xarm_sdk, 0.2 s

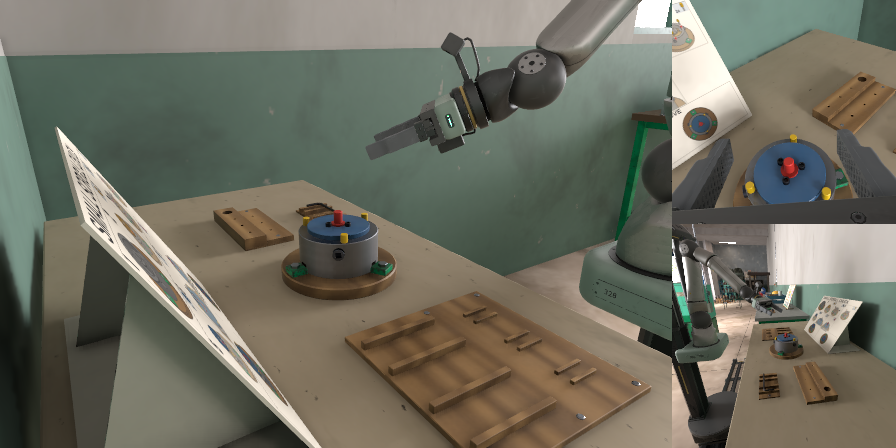R 501 -204 216, 68 -61 -40, -67 -74 0, 80. Camera 905 367 348, -47 -82 -35, -86 50 -2
arm.set_servo_cartesian([501.1, -204.1, 216.0, 179.7, -66.2, -41.8])
arm.set_gripper_position(622)

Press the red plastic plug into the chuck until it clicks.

finish()
